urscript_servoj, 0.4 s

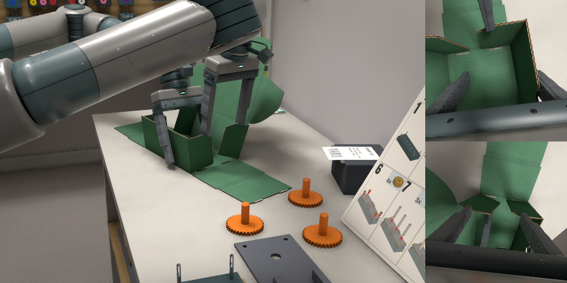R joints 111 16 -110 79 -59 76 -44, 656 -21 109, -6 15 -99, -98 -18 4, 101. L joints 96 33 -100 104 104 -58 -16, 593 32 22, 0 -44 -90, -99 -12 6, 111. Torso joints 527. Base. Camera 63 -997 501, 47 81 -36, 87 -50 1
servoj([1.9428, 0.2754, -1.9223, 1.3767, -1.0320, 1.3225, -0.7701]) # right
rq_move(55) # right
servoj([1.6835, 0.5747, -1.7509, 1.8070, 1.8094, -1.0143, -0.2800]) # left
rq_move(33) # left
set_torso([0.527])
set_base([0.000, 0.000, 0.0000])

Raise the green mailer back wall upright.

servoj([1.9637, 0.3205, -1.9446, 1.5246, -1.0875, 1.2360, -0.6703]) # right
rq_move(56) # right
servoj([1.7305, 0.5750, -1.7552, 1.8311, 1.8057, -1.0554, -0.2190]) # left
rq_move(31) # left
set_torso([0.526])
